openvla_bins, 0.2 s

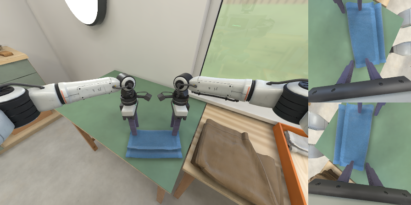R 101 137 572, -5 84 54, 0 -54 84, 47. L -96 137 573, 5 84 54, -1 55 -84, 45. Base. Head 0 41. Camera 529, 0 -75 -66

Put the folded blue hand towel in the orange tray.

128 132 135 127 128 128 93 128 132 134 125 128 128 90 128 128 128 128 128
